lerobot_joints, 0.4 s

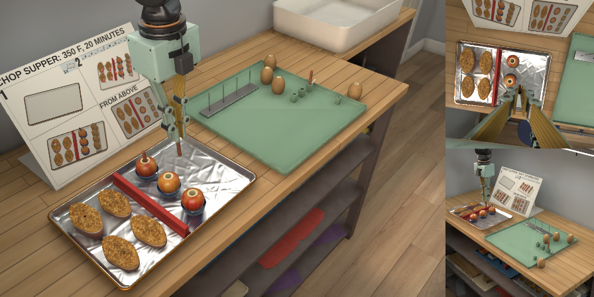R joints -27 42 88 -1 51 25, 796 381 174, 0 -2 -100, 5 -100 2, 7. Torso joints 158. Camera 211 810 728, 54 -53 -65, -71 -71 -1
{"j1.pos": -26.8, "j2.pos": 42.1, "j3.pos": 87.6, "j4.pos": -1.0, "j5.pos": 51.0, "j6.pos": 24.5, "grip.pos": 4, "t1.pos": 157.7}

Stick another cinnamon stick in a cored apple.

{"j1.pos": -28.9, "j2.pos": 43.9, "j3.pos": 85.7, "j4.pos": -0.1, "j5.pos": 50.4, "j6.pos": 26.0, "grip.pos": 0, "t1.pos": 157.7}
